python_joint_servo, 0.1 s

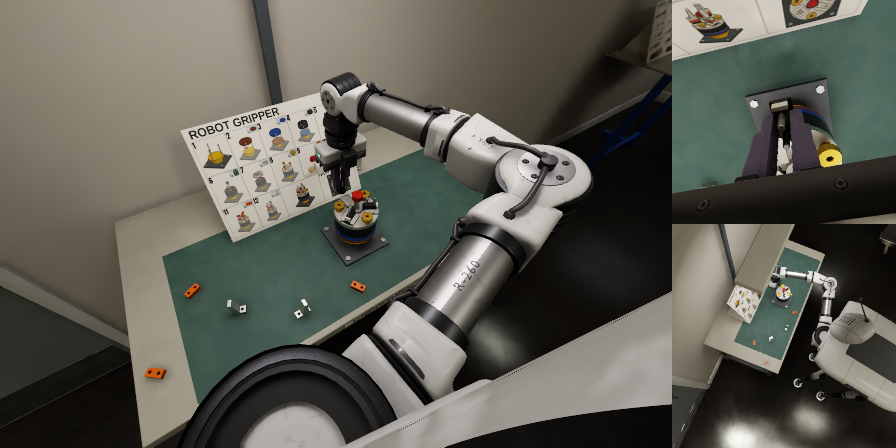R joints 73 102 -93 96 102 -85 12, 724 -223 995, 0 0 -100, 18 -98 0, 13. Torso joints 684. Base. Head -21 51. Camera 241 -27 1470, 59 -22 -78, -36 -93 0
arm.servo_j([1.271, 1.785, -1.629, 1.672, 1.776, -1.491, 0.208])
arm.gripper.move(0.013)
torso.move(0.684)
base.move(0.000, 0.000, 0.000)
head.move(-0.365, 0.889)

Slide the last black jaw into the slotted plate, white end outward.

arm.servo_j([1.278, 1.781, -1.632, 1.681, 1.770, -1.488, 0.210])
arm.gripper.move(0.000)
